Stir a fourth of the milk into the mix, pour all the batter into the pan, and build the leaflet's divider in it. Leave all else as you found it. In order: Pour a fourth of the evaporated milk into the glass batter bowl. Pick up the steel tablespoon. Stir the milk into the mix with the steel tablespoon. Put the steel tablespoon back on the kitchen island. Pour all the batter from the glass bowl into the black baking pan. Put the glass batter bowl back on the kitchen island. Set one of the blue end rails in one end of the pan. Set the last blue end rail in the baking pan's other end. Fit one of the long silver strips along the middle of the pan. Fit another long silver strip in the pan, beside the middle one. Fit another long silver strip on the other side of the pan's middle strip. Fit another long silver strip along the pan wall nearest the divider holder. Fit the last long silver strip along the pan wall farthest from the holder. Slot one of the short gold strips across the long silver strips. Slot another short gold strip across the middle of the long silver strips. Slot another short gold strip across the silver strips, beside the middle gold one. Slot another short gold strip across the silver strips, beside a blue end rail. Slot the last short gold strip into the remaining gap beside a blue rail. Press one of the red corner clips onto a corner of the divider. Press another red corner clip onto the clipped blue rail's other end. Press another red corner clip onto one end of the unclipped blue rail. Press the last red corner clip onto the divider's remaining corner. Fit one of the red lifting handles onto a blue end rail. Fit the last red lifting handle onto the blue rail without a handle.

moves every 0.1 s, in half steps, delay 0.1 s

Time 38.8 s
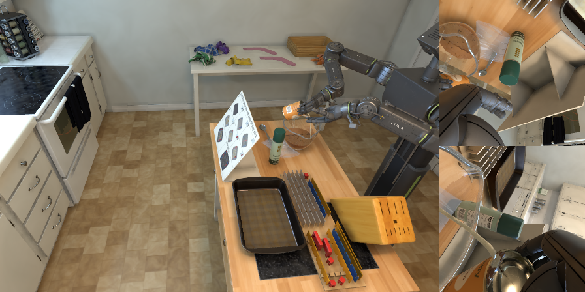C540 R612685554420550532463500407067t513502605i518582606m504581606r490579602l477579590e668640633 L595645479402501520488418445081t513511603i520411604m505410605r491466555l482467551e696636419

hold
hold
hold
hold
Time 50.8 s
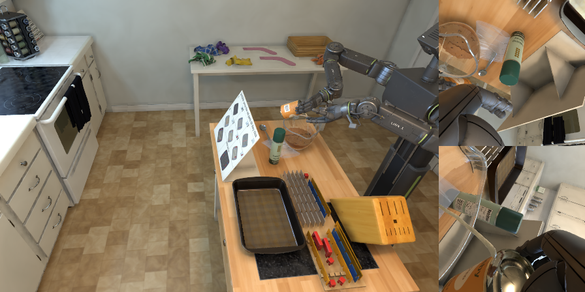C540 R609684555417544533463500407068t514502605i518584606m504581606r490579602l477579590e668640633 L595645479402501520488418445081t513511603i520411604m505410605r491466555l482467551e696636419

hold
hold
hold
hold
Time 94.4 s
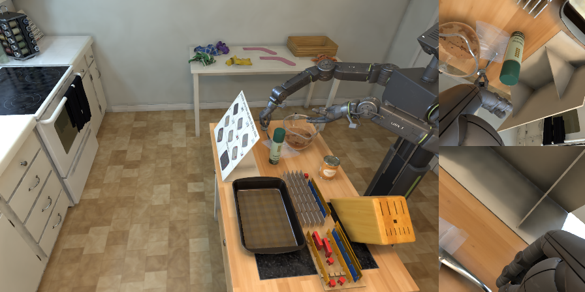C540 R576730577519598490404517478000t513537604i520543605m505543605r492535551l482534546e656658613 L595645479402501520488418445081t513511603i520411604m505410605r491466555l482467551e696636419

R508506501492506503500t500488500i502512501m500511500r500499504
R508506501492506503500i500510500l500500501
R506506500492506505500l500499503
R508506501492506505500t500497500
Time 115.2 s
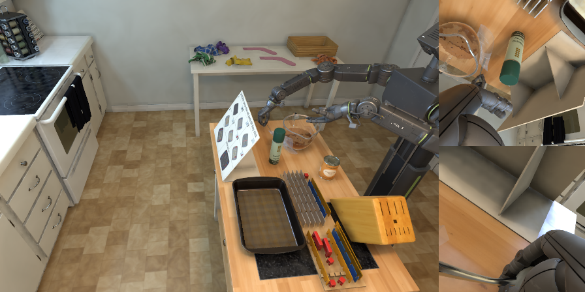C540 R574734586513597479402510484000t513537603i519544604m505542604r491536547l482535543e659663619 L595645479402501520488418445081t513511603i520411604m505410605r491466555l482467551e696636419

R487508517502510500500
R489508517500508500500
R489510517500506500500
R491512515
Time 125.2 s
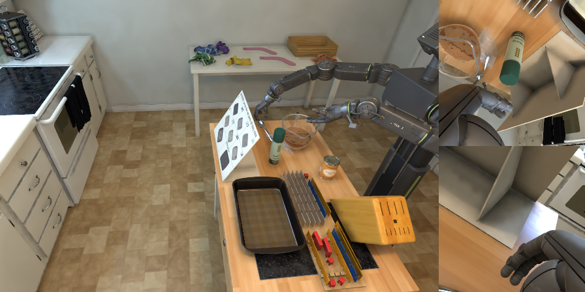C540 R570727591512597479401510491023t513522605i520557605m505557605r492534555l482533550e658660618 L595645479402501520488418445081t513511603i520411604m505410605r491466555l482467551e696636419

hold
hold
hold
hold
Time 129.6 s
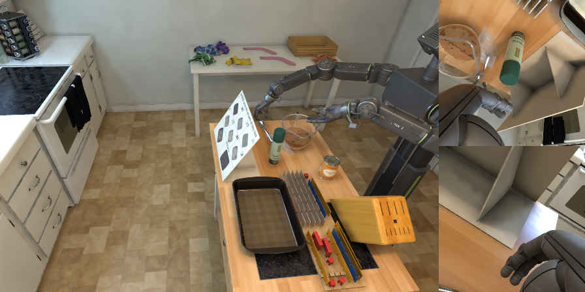C540 R570727591512597479401510491023t513522605i520557605m505557605r492534555l482533550e658660618 L595645479402501520488418445081t513511603i520411604m505410605r491466555l482467551e696636419

hold
hold
hold
hold
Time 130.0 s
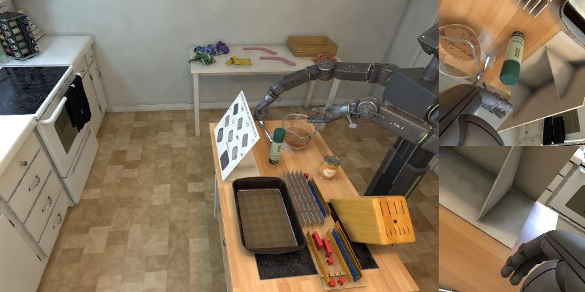C540 R570727591512597479401510491023t513522605i520557605m505557605r492534555l482533550e658660618 L595645479402501520488418445081t513511603i520411604m505410605r491466555l482467551e696636419

hold
hold
hold
hold
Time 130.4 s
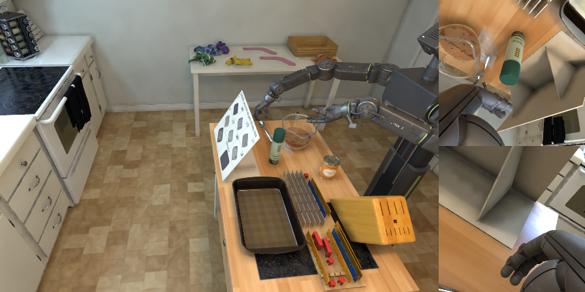C540 R570727591512597479401510491023t513522605i520557605m505557605r492534555l482533550e658660618 L595645479402501520488418445081t513511603i520411604m505410605r491466555l482467551e696636419

hold
hold
hold
hold
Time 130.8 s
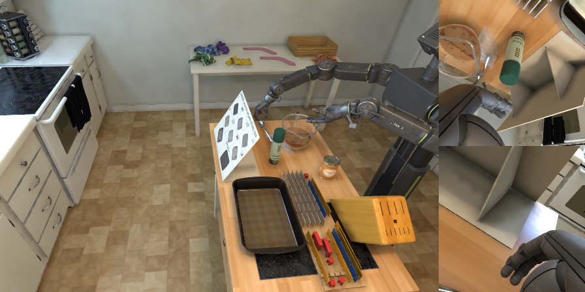C540 R570727591512597479401510491023t513522605i520557605m505557605r492534555l482533550e658660618 L595645479402501520488418445081t513511603i520411604m505410605r491466555l482467551e696636419

hold
hold
hold
hold
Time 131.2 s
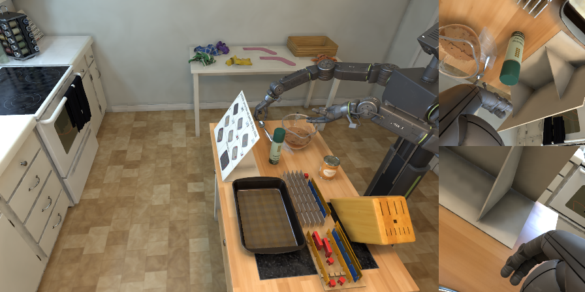C540 R570727591512597479401510491023t513522605i520557605m505557605r492534555l482533550e658660618 L595645479402501520488418445081t513511603i520411604m505410605r491466555l482467551e696636419

hold
hold
hold
hold
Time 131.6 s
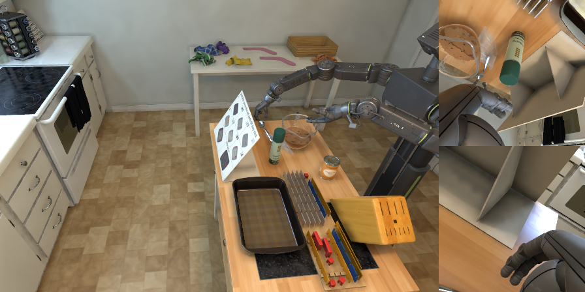C540 R570727591512597479401510491023t513522605i520557605m505557605r492534555l482533550e658660618 L595645479402501520488418445081t513511603i520411604m505410605r491466555l482467551e696636419

hold
hold
hold
hold
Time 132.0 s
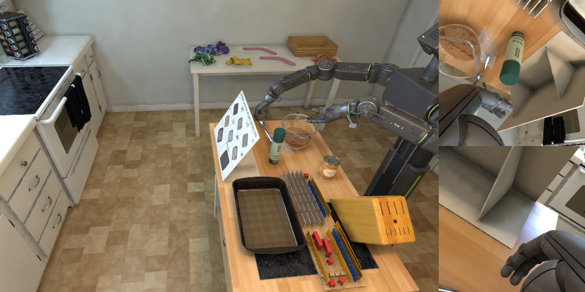C540 R570727591512597479401510491023t513522605i520557605m505557605r492534555l482533550e658660618 L595645479402501520488418445081t513511603i520411604m505410605r491466555l482467551e696636419

hold
hold
hold
hold
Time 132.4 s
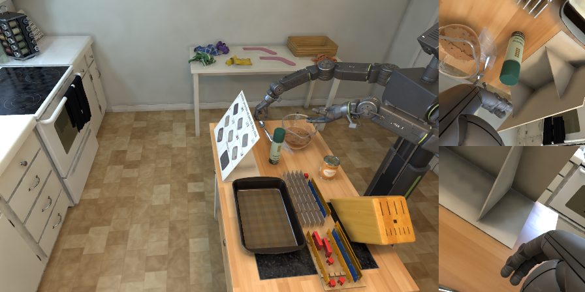C540 R570727591512597479401510491023t513522605i520557605m505557605r492534555l482533550e658660618 L595645479402501520488418445081t513511603i520411604m505410605r491466555l482467551e696636419

hold
hold
hold
hold
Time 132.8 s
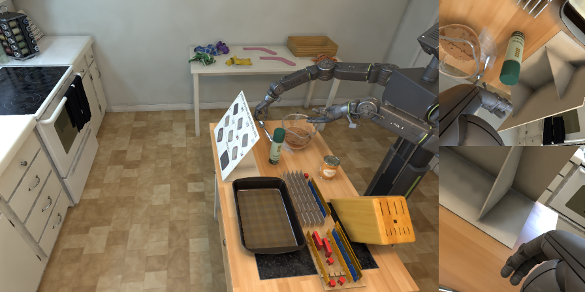C540 R570727591512597479401510491023t513522605i520557605m505557605r492534555l482533550e658660618 L595645479402501520488418445081t513511603i520411604m505410605r491466555l482467551e696636419

hold
hold
hold
hold
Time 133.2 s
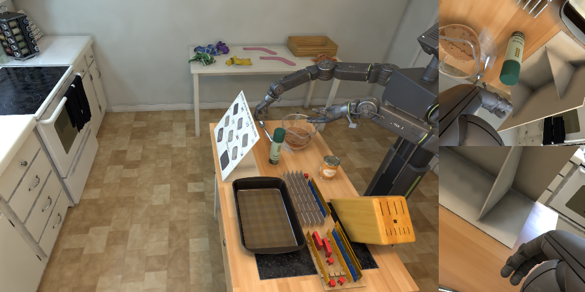C540 R570727591512597479401510491023t513522605i520557605m505557605r492534555l482533550e658660618 L595645479402501520488418445081t513511603i520411604m505410605r491466555l482467551e696636419

hold
hold
hold
hold
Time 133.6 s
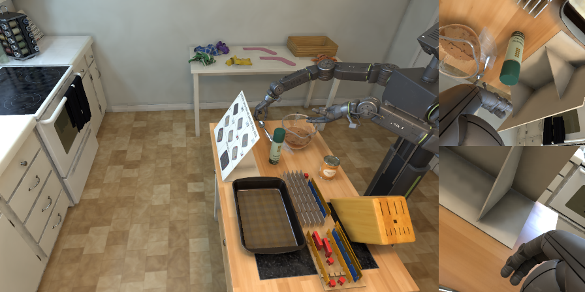C540 R570727591512597479401510491023t513522605i520557605m505557605r492534555l482533550e658660618 L595645479402501520488418445081t513511603i520411604m505410605r491466555l482467551e696636419

hold
hold
hold
hold
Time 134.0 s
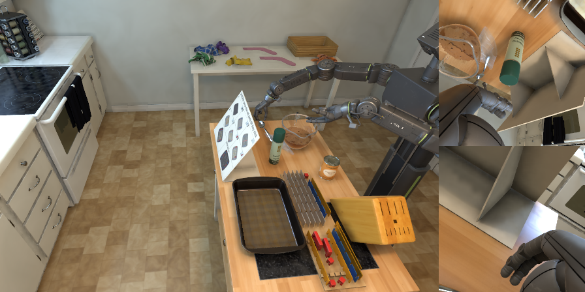C540 R570727591512597479401510491023t513522605i520557605m505557605r492534555l482533550e658660618 L595645479402501520488418445081t513511603i520411604m505410605r491466555l482467551e696636419

hold
hold
hold
hold
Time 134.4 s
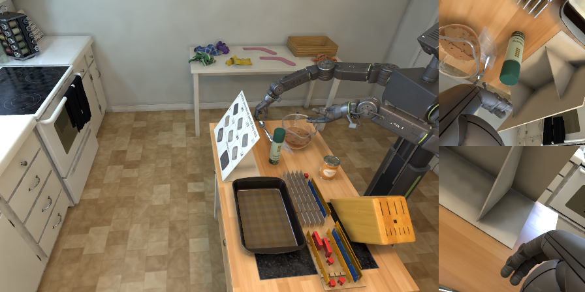C540 R570727591512597479401510491023t513522605i520557605m505557605r492534555l482533550e658660618 L595645479402501520488418445081t513511603i520411604m505410605r491466555l482467551e696636419

R508496499498498500500
R525490492492486496500
R545484485485474491500
R559480482479466489500
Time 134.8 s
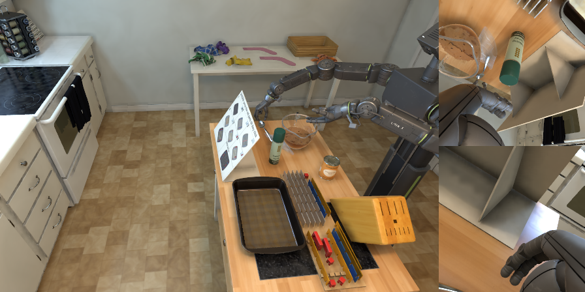C540 R571727590513597478401511489023t513522605i520557605m505557605r492534555l482533550e659660619 L595645479402501520488418445081t513511603i520411604m505410605r491466555l482467551e696636419

R564478478477462487500
R566476478477460487500
R566476476475458486500
R566476476475458484500
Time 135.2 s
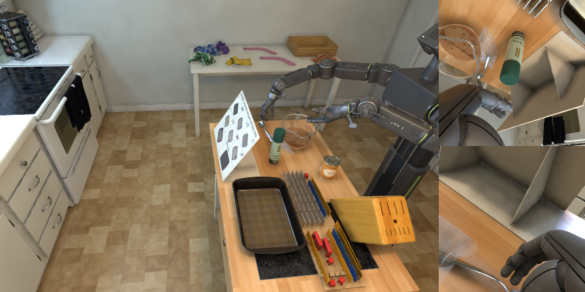C540 R581724587525592470407515467023t513522605i520557605m505557605r492534555l482533550e662661624 L595645479402501521488418445081t513511603i520411604m505410605r491466555l482467551e696636419

R562478478477460485500
R545484483483472489500
hold
R512496497
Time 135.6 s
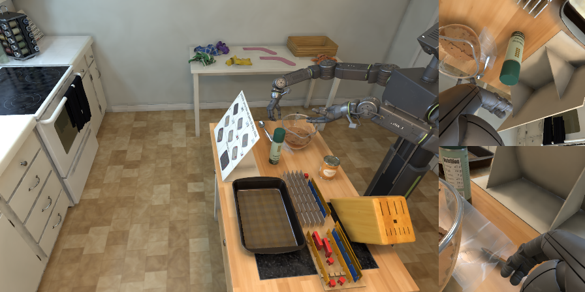C540 R591720583539585466418516445023t513522605i520557605m505557605r492534555l482533550e664663626 L595645479402501520488418445081t513511603i520411604m505410605r491466555l482467551e696636419

hold
hold
hold
hold
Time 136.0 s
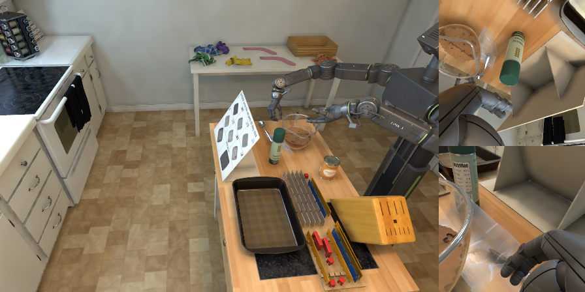C540 R593720582541584465419516443023t513522605i520557605m505557605r492534555l482533550e664663626 L595645479402501520488418445081t513511603i520411604m505410605r491466555l482467551e696636419

hold
hold
hold
hold
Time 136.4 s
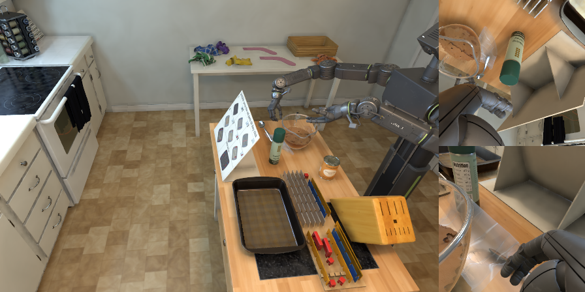C540 R593720582541584465419516443023t513522605i520557605m505557605r492534555l482533550e664663626 L595645479402501520488418445081t513511603i520411604m505410605r491466555l482467551e696636419

hold
hold
hold
hold
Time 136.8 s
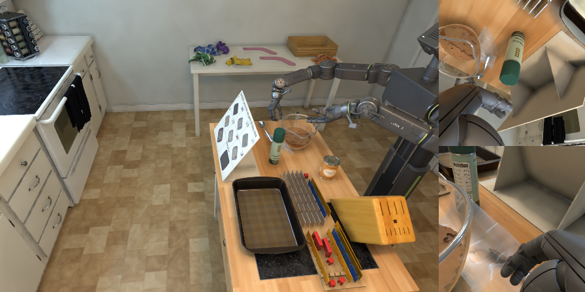C540 R593720582541584465419516443023t513522605i520557605m505557605r492534555l482533550e664663626 L595645479402501520488418445081t513511603i520411604m505410605r491466555l482467551e696636419

hold
hold
hold
hold
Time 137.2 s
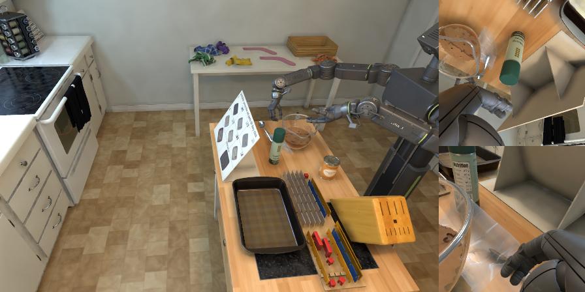C540 R593720582541584465419516443023t513522605i520557605m505557605r492534555l482533550e664663626 L595645479402501520488418445081t513511603i520411604m505410605r491466555l482467551e696636419

hold
hold
hold
hold
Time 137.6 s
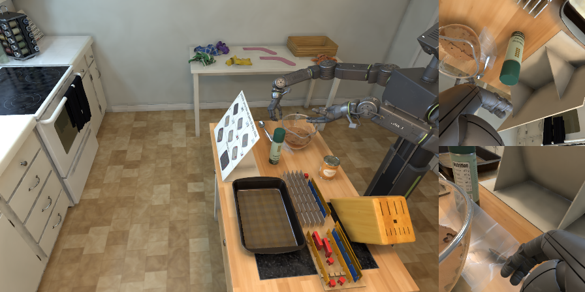C540 R593720582541584465419516443023t513522605i520557605m505557605r492534555l482533550e664663626 L595645479402501520488418445081t513511603i520411604m505410605r491466555l482467551e696636419

hold
hold
hold
hold
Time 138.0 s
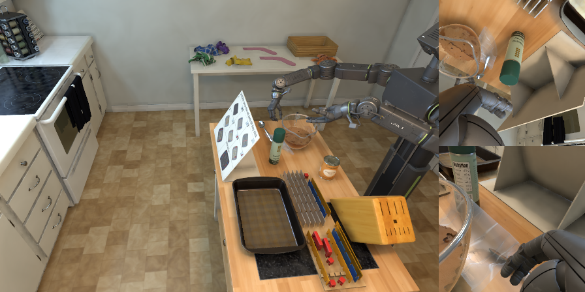C540 R593720582541584465419516443023t513522605i520557605m505557605r492534555l482533550e664663626 L595645479402501520488418445081t513511603i520411604m505410605r491466555l482467551e696636419

hold
hold
hold
hold
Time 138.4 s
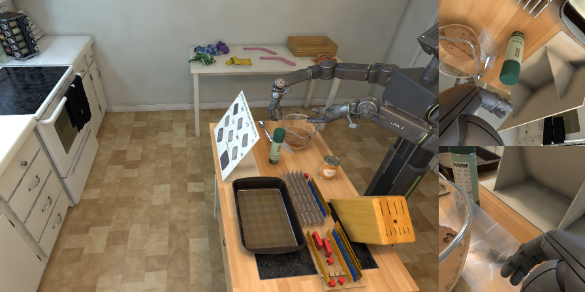C540 R593720582541584465419516443023t513522605i520557605m505557605r492534555l482533550e664663626 L595645479402501520488418445081t513511603i520411604m505410605r491466555l482467551e696636419

hold
hold
hold
hold
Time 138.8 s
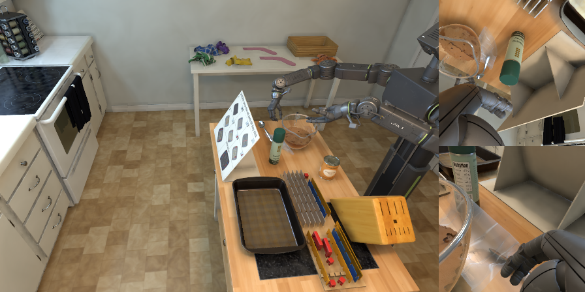C540 R593720582541584465419516443023t513522605i520557605m505557605r492534555l482533550e664663626 L595645479402501520488418445081t513511603i520411604m505410605r491466555l482467551e696636419

hold
hold
hold
hold
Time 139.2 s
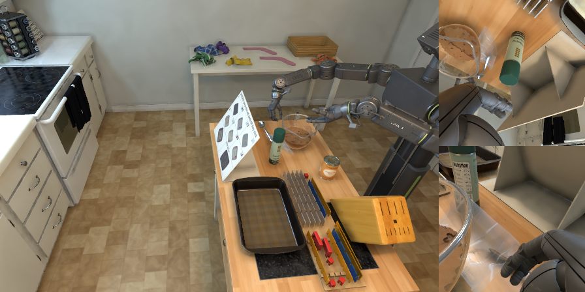C540 R593720582541584465419516443023t513522605i520557605m505557605r492534555l482533550e664663626 L595645479402501520488418445081t513511603i520411604m505410605r491466555l482467551e696636419

hold
hold
hold
hold
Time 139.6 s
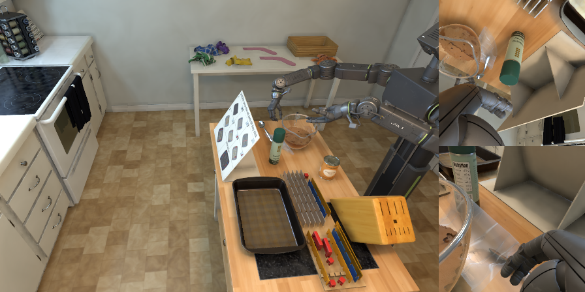C540 R593720582541584465419516443023t513522605i520557605m505557605r492534555l482533550e664663626 L595645479402501520488418445081t513511603i520411604m505410605r491466555l482467551e696636419

hold
hold
hold
hold
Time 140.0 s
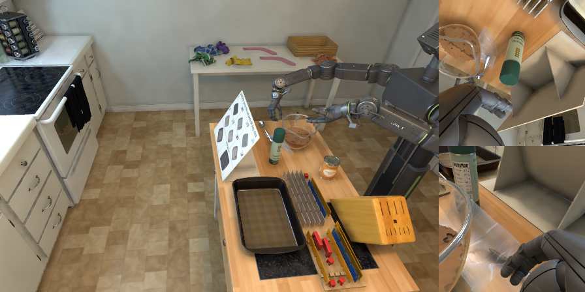C540 R593720582541584465419516443023t513522605i520557605m505557605r492534555l482533550e664663626 L595645479402501520488418445081t513511603i520411604m505410605r491466555l482467551e696636419

hold
hold
hold
hold
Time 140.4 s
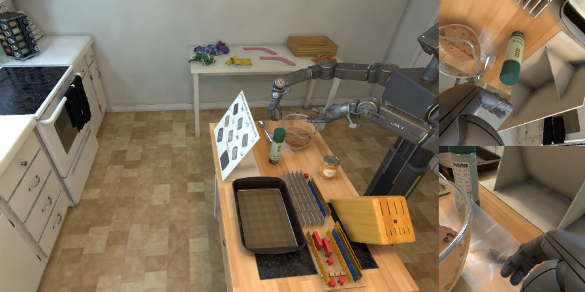C540 R593720582541584465419516443023t513522605i520557605m505557605r492534555l482533550e664663626 L595645479402501520488418445081t513511603i520411604m505410605r491466555l482467551e696636419

hold
hold
hold
hold
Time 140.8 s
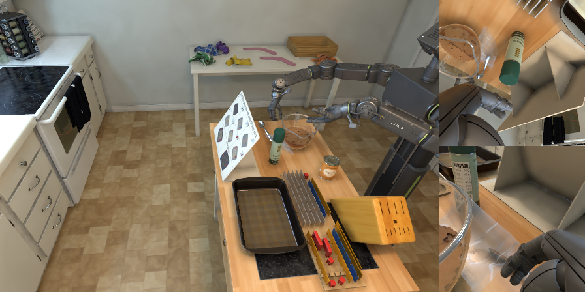C540 R593720582541584465419516443023t513522605i520557605m505557605r492534555l482533550e664663626 L595645479402501520488418445081t513511603i520411604m505410605r491466555l482467551e696636419

hold
hold
R502494498 L504494500
R502480498e494480494 L504482500e496484502
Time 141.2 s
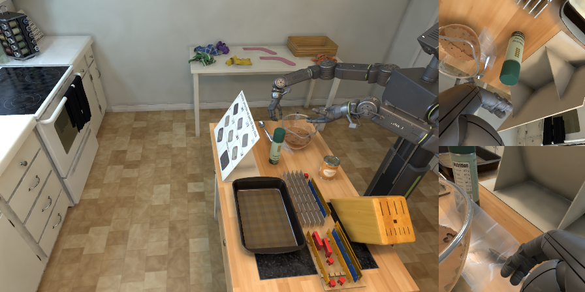C540 R593720582541584465419516443023t513522605i520557605m505557605r492534555l482533550e664663626 L595645479402501520488418445081t513511603i520411604m505410605r491466555l482467551e696636419

R504462500e494462494 L504464500e496466502
R504448500e496446494 L502450500e496450502
R504444500e496446494 L504446498e496446502
R504452498e494454494 L504452498e496454502
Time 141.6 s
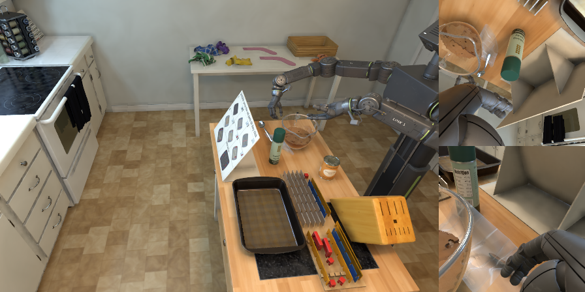C540 R593715583541584465419516443023t513522605i520557605m505557605r492534555l482533550e664658626 L595640479402501520488418445081t513511603i520411604m505410605r491466555l482467551e696632419

R502468498e494470494 L504468498e494470502
L502486500
hold
hold
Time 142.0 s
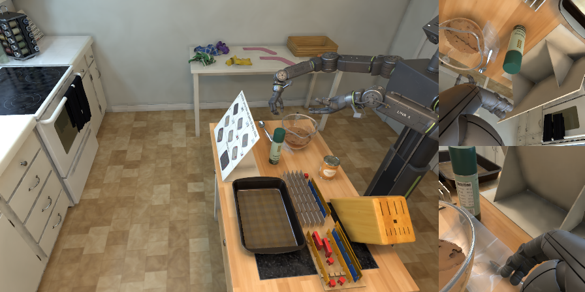C540 R593709582541584465419516443023t513522605i520557605m505557605r492534555l482533550e664651626 L595634479402501520488418445081t513511603i520411604m505410605r491466555l482467551e696625419

hold
hold
hold
hold
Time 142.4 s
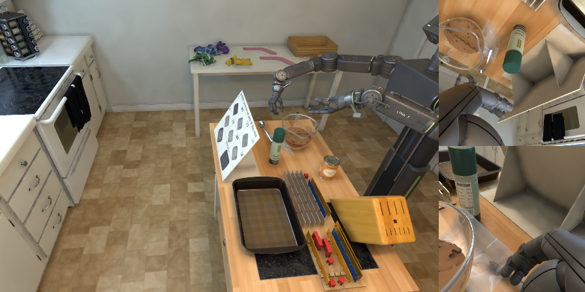C540 R592708582541584465419516443023t513522605i520557605m505557605r492534555l482533550e664651626 L595634479402501520488418445081t513511603i520411604m505410605r491466555l482467551e696625419

B502497496
B507487485
B513473470
B519460457
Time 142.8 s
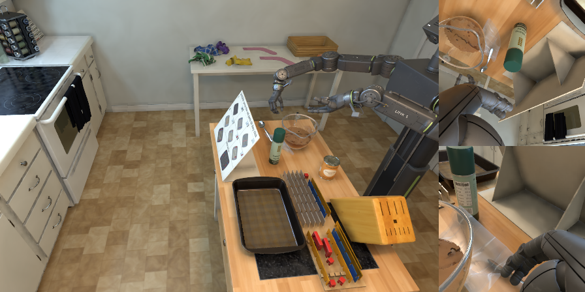C540 R593708586540585465418516445023t513522605i520557605m505557605r492534555l482533550e664651630 L593634482403500522487418444081t513511603i520411604m505410605r491466555l482467551e692625422

B523452448
B524449445
B522452448
B519461457
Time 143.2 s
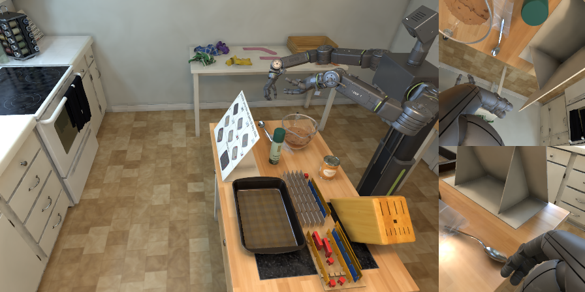C540 R589709629535584459411516457023t513522605i520557605m505557605r492534555l482533550e667651659 L574635527407501536478418448081t513511603i520411604m505410605r491466555l482467551e665625450

B513473470
B506487485
hold
hold
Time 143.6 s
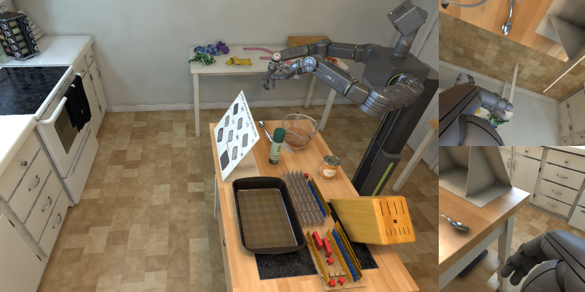C540 R592709655531584455407516466023t513522605i520557605m505557605r492534555l482533550e672651679 L568634555411501545474417450081t513511603i520411604m505410605r491466555l482467551e651625469

hold
hold
hold
hold
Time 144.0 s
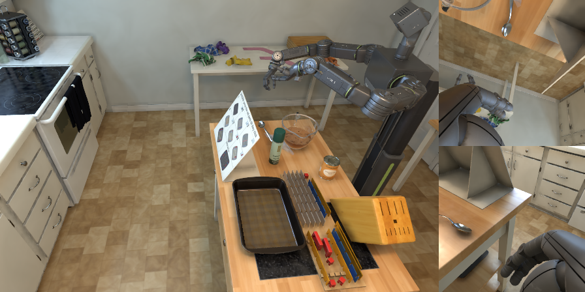C540 R592708653531584456407516466023t513522605i520557605m505557605r492534555l482533550e672651678 L568634552411501545474418449081t513511603i520411604m505410605r491466555l482467551e650625469

hold
R505496495
hold
hold
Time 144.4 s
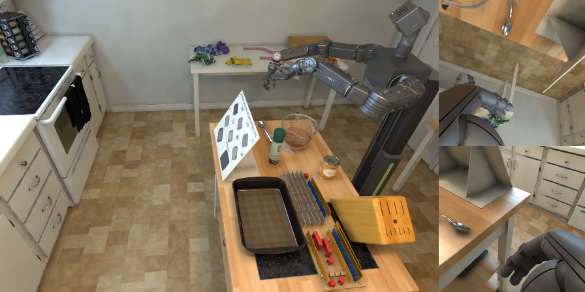C540 R592708654531584456407516466023t513522605i520557605m505557605r492534555l482533550e672651678 L568634554411501545474418450081t513511603i520411604m505410605r491466555l482467551e650625469

hold
hold
hold
hold
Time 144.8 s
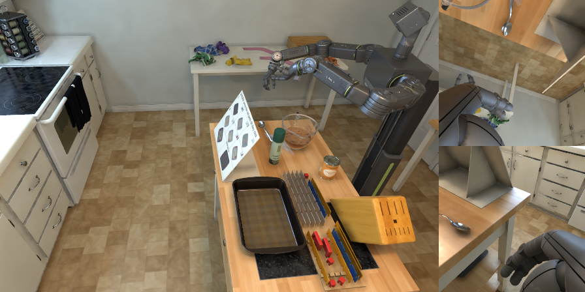C540 R592709654531584456407516466023t513522605i520557605m505557605r492534555l482533550e672651678 L567634553411501545474418450081t513511603i520411604m505410605r491466555l482467551e650625469

L498496498499500504500
L488490502498498513500
L475482507496498523500
L462472514495498538500
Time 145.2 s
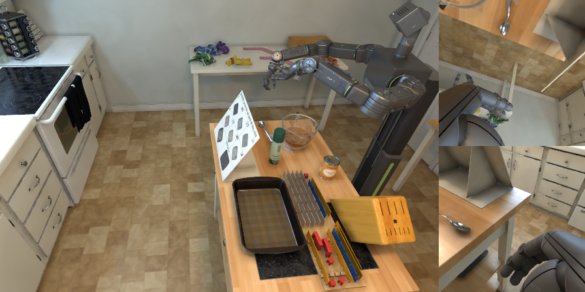C540 R592708654531584456407516466023t513522605i520557605m505557605r492534555l482533550e672651678 L567633553410499545476417450081t513511603i520411604m505410605r491466555l482467551e650625470

L454462523494500550500e483492528
L452450534490502563500e479488537
L458440547486510574500e478486541
L472436563482518583500e473492548
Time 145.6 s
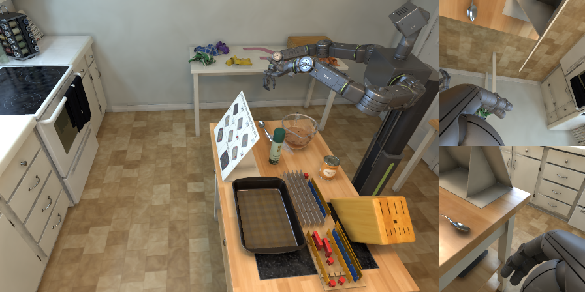C540 R592708654531584456407516466023t513522605i520557605m505557605r492534555l482533550e672651678 L559627557414477545499412453081t513511603i520411604m505410605r491466555l482467551e647624474

L491440579475528591500e474490552
L513454595467540592500e474490556
L535478607459552590500e475492558
L557510613448562586500e477496558
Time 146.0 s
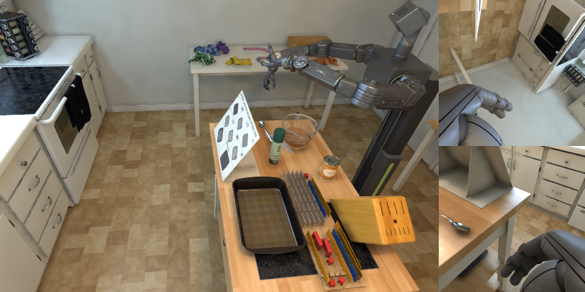C540 R592709654531584456407516466023t513522605i520557605m505557605r492534555l482533550e672651678 L556616570441447561538415462081t513511603i520411604m505410605r491466555l482467551e643622482

L575552612436568578500
L583596600424574568500e481496561
L583632577412574558500e482492565
L572660545399570548500e484494564
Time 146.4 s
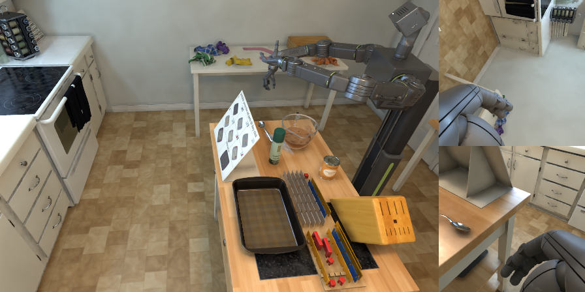C540 R592709654531584456407516466023t513522605i520557605m505557605r492534555l482533550e672651678 L568622591496458591563428470081t513511603i520411604m505410605r491466555l482467551e640621492

L556674507392564540500e488496562
L537676470388554532500e488498562
L518662437387542526500e489496559
L501640414390532522500e493496556
